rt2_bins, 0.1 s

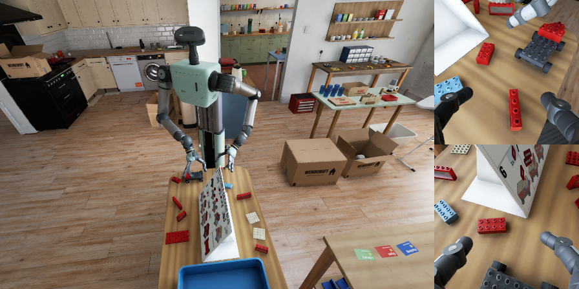R 392 193 921, 40 63 -67, 85 -53 2, 81, tips 0 -51 145, 23 103 129, 0 48 147, -23 103 129. L 226 281 899, 77 -31 -55, -39 -92 -4, 82, tips 0 51 145, 23 -100 132, 0 -49 147, -23 -98 133. Base. Camera 1146 782 1883, -69 -40 -61, -48 88 -3

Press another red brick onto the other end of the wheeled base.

0 128 128 128 128 128 128 90 128 128 128 128 128 128 128 128 128 128 128 128 128 128 128 128 128 128 89 128 128 128 128 128 128 128 128 128 128 128 128 128 128 128
